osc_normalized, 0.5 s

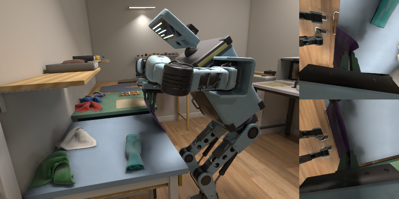R 399 -75 901, 12 22 -97, 99 0 12, 9. L 397 77 901, 11 -11 -99, 99 0 11, 7. Base. Camera 566 949 1162, -17 -95 -25, -98 19 -5

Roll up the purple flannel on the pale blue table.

[0.284, -0.006, -0.113, -0.004, -0.166, 0.004, 0.88, 0.283, 0.000, -0.115, 0.002, -0.163, -0.001, 0.87, 0.000, 0.000, 0.000]
